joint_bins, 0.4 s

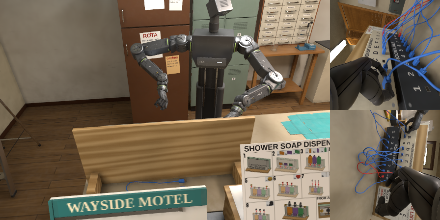R joints 62 79 -95 130 0 -46 27, 472 -302 185, 56 -47 -68, 64 77 0, 16, tips 14 19 91, 14 59 91, 5 36 62, -8 34 56, -18 33 50. L joints 56 36 -67 85 36 -28 -13, 674 116 199, 66 10 -75, -42 87 -26, 5, tips 17 -26 91, 18 -48 92, 6 -38 53, -8 -36 46, -18 -35 42. Torso joints 815. Base. Camera 1737 30 1019, -82 -19 -54, -20 98 -4

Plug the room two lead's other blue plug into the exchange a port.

128 127 128 128 129 128 128 50 128 128 128 128 128 128 128 128 128 128 128 128 128 128 128 127 128 129 129 127 127 128 0 128 122 123 129 132 124 128 128 128 127 128 128 128 128 128 128 128 128 128
